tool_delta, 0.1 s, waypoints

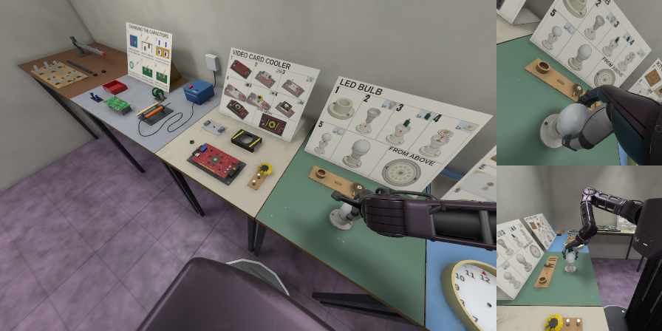R 303 461 185, 0 100 0, 69 0 72, 52, tips 13 7 104, 20 72 105, 5 72 105, -9 36 47, -18 35 42. Base. Camera 550, 0 80 60, 100 0 0

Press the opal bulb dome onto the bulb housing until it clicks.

R500500499500500500503t500498500i500501500m500501500r500499503l500499503 B500500500
